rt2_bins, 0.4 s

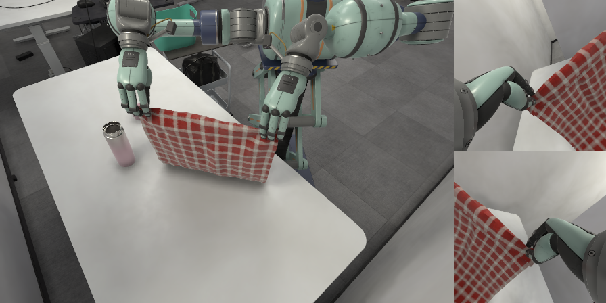R 466 -501 319, 14 -1 -99, 99 -7 14, 0, tips 16 46 121, 22 57 125, 4 54 124, -12 52 122. L 549 -211 314, 12 -6 -99, -88 46 -13, 0, tips 16 -45 123, 22 -57 126, 4 -52 125, -12 -49 122. Camera 960 -335 740, -64 5 -77, 5 100 2

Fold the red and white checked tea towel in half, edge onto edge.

0 170 116 69 127 121 128 255 128 128 128 128 128 128 128 128 128 128 128 128 169 116 68 125 121 128 255 128 128 128 128 128 128 128 128 128 128 129 128
